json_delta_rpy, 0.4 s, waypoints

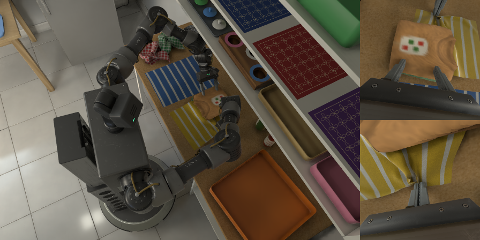R 565 15 857, 1 -1 -100, 98 21 0, 2. L 566 253 897, 6 -59 -81, -99 -11 0, 72. Base. Camera 129 -456 2175, 15 41 -90, 95 -30 2

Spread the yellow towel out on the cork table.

{"right": {"position": {"x": 1.8, "y": -16.3, "z": 2.7}, "rotation": {"roll": -0.1, "pitch": -0.2, "yaw": 0.0}, "grip": 0.03}, "left": {"position": {"x": 0.1, "y": 0.0, "z": -2.1}, "rotation": {"roll": 0.8, "pitch": -0.4, "yaw": -0.3}}, "base": {"forward": 0.2, "left": 0.0, "turn_left": 0.0}}
